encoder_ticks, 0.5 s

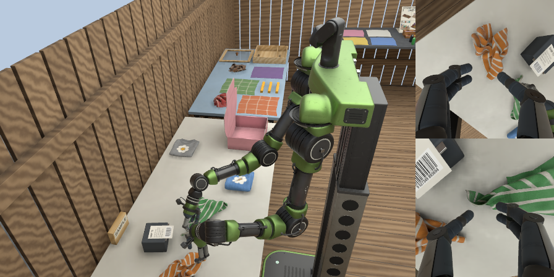R joints -36 29 60 26 -54 131, 571 175 77, 10 0 -99, -26 -96 -2, 39, tips 0 -29 146, 12 28 147, -12 28 147. L joints 38 0 116 47 -90 112, 477 402 193, 24 0 -97, 76 -62 19, 45, tips 0 31 145, 12 -30 146, -12 -30 146. Torso joints 715. Base. Camera 152 1161 1299, 24 -79 -56, -97 -24 -7
1637,2374,2727,2342,1434,3533,39,0,-29,146,12,28,147,-12,28,147,2481,2048,3364,2583,1019,3320,45,0,31,145,12,-30,146,-12,-30,146,715,0,0,2048

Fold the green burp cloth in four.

1678,2266,2935,2295,1368,3630,44,0,-31,145,12,29,146,-12,30,147,2388,2028,3367,2528,1064,3374,45,0,31,145,12,-30,146,-12,-30,146,715,0,0,2048
